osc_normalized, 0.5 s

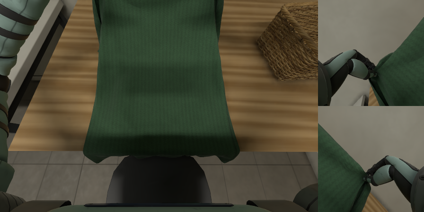R 703 -168 184, 57 1 -82, 82 10 57, 0, tips 17 30 105, 18 42 106, 4 37 105. L 700 170 185, 58 0 -82, -81 8 -57, 0, tips 10 -30 105, 18 -43 106, 3 -44 108. Base. Head 0 48. Camera 252 0 344, 35 0 -94, 0 -100 0

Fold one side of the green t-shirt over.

[-0.002, 0.000, 0.002, 0.000, 0.000, 0.000, 1.00, 0.000, 0.000, 0.000, 0.000, 0.000, 0.000, 0.000, 0.000, 0.000, 0.003, 0.001, -0.005, 0.000, 0.000, 0.000, 1.00, 0.000, 0.000, 0.000, 0.000, 0.000, 0.000, 0.000, 0.000, 0.000, 0.000, 0.000, 0.000, 0.000, 0.000]
